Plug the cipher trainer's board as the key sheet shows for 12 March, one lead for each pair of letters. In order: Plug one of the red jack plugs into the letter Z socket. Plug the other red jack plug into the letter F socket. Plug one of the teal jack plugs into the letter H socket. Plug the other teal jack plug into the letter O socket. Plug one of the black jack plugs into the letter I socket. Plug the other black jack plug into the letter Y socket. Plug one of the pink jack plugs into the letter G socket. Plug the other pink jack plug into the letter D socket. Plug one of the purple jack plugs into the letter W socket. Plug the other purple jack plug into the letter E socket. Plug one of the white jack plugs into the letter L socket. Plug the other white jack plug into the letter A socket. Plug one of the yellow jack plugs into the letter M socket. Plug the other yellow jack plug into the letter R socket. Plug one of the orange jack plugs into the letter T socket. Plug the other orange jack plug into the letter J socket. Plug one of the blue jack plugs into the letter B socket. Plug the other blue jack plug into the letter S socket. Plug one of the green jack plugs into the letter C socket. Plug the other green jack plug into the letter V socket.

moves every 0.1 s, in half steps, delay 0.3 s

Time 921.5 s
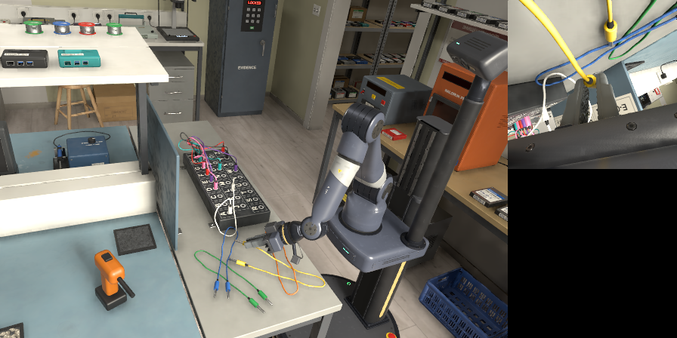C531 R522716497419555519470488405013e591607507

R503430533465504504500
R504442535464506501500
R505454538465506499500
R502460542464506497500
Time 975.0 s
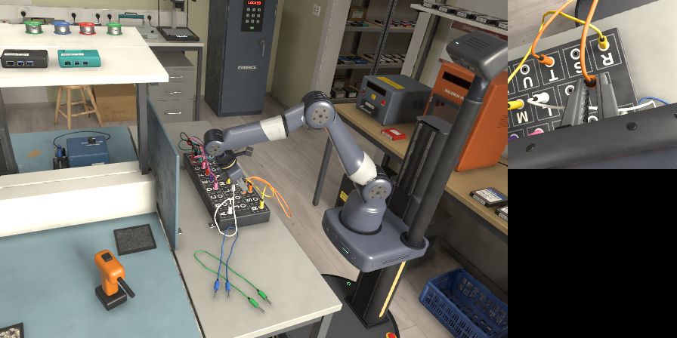C531 R517701547550584522541500409013e565615541

hold
hold
hold
hold
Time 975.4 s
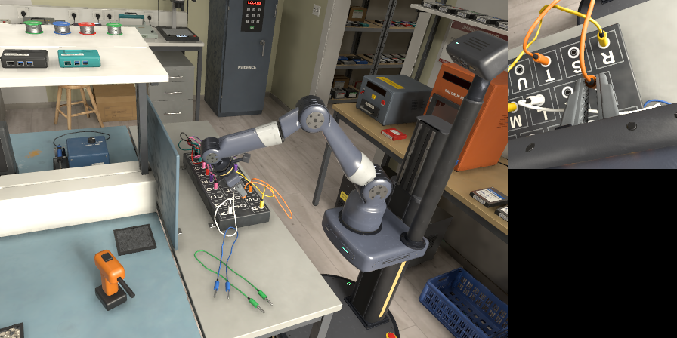C531 R517705547552582523540501408013e562619540

hold
R504500500498500499500
R506502501
R505504503
R503506502
R502510501
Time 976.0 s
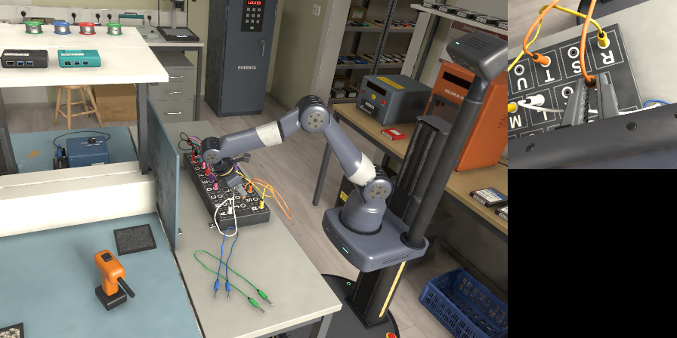C531 R517705547553582523540500408013e562618540

R502512501
R502514501
R502514501499500502500
hold
